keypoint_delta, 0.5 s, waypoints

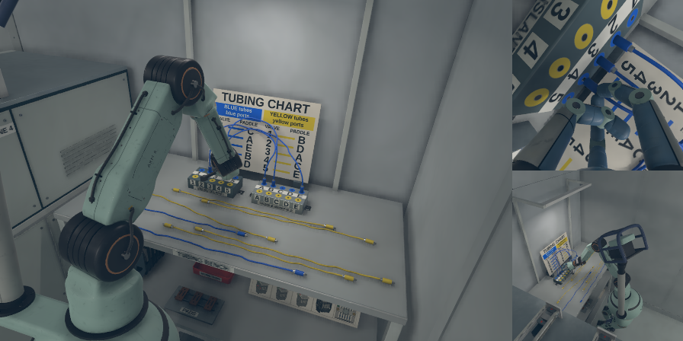R -86 633 1119, -7 57 82, -1 -82 57, 14, tips 0 28 100, 8 3 143, -8 4 143. Base. Camera 712, 2 49 87, 100 -4 0

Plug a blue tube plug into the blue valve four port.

R500513499501490506501512492t500501502i486494491m512495492 B500500500
